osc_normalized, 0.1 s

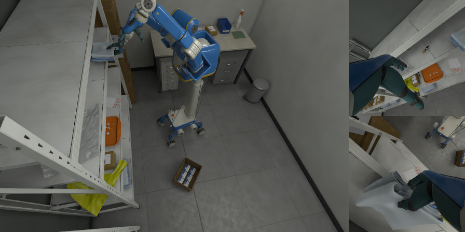R 647 -190 1427, 95 -24 -22, -21 5 -98, 17, tips 14 24 126, 24 55 126, 9 57 127. L 529 224 1722, 0 0 -100, -100 0 0, 96, tips 15 12 123, 21 -106 124, 4 -106 125. Base. Camera 683 1069 2286, -25 -48 -84, -91 41 4

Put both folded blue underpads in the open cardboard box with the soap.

[-0.098, 0.041, 0.023, 0.007, 0.007, -0.007, 0.95, 0.000, 0.000, 0.000, 0.000, 0.000, 0.000, 0.000, 0.000, 0.000, 0.000, 0.000, 0.000, 0.000, 0.000, 0.000, -1.00, 0.000, 0.000, 0.000, 0.000, 0.000, 0.000, 0.000, 0.000, 0.000, 0.000, 0.000, 0.000]
